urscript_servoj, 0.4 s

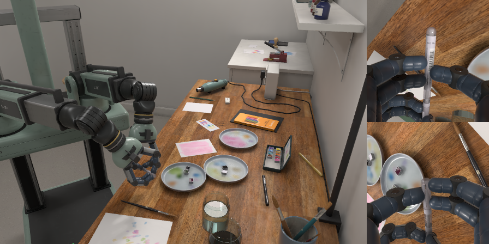R joints -26 97 151 26 -71 104, 612 211 89, 21 56 -80, 22 -83 -52, 3, tips 0 -12 129, 12 9 130, -12 8 130. L joints 12 101 10 17 -86 -99, 536 203 68, 30 -23 -93, 0 97 -24, 2, tips 0 11 130, 12 -9 130, -12 -9 130. Torso joints 452. Camera 1268 -38 639, -78 42 -47, 48 88 -1
servoj([-0.4465, 1.6995, 0.151, 0.4539, -1.2396, 1.8069]) # right
rq_move(249) # right
set_thumb([0.000, -0.012, 0.129]) # right
set_index([0.012, 0.009, 0.130]) # right
set_middle([-0.012, 0.008, 0.130]) # right
servoj([0.2130, 1.7624, 0.010, 0.2956, -1.5072, -1.7302]) # left
rq_move(250) # left
set_thumb([0.000, 0.011, 0.130]) # left
set_index([0.012, -0.009, 0.130]) # left
set_middle([-0.012, -0.009, 0.130]) # left
set_torso([0.452])

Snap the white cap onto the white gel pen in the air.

servoj([-0.4439, 1.7010, 0.155, 0.4554, -1.2443, 1.8046]) # right
rq_move(255) # right
set_thumb([0.000, 0.002, 0.120]) # right
set_index([0.012, -0.003, 0.123]) # right
set_middle([-0.012, -0.003, 0.123]) # right
servoj([0.2124, 1.7638, 0.013, 0.2957, -1.5056, -1.7287]) # left
rq_move(255) # left
set_thumb([0.000, -0.004, 0.119]) # left
set_index([0.012, 0.003, 0.123]) # left
set_middle([-0.012, 0.003, 0.123]) # left
